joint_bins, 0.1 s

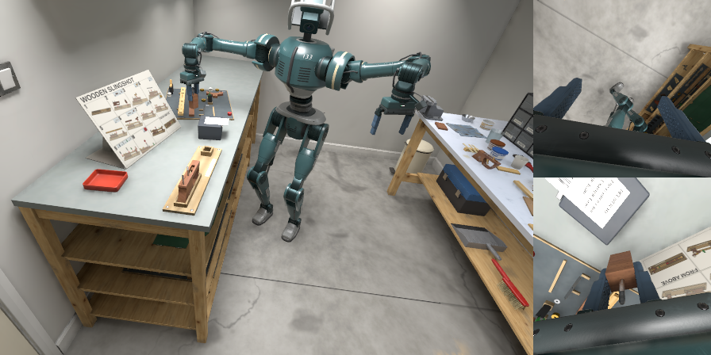R joints 94 64 -90 99 -87 93 -57, 462 -342 170, 0 1 -100, 100 3 0, 33. L joints 8 109 -3 93 -72 95 -134, 353 535 268, -1 1 -100, 71 -71 -1, 110. Torso joints 422. Base. Camera 1412 637 690, -71 -39 -58, -54 83 10

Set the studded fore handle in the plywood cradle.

127 112 129 117 128 127 123 50 128 128 128 128 128 128 128 255 128 128 128 128
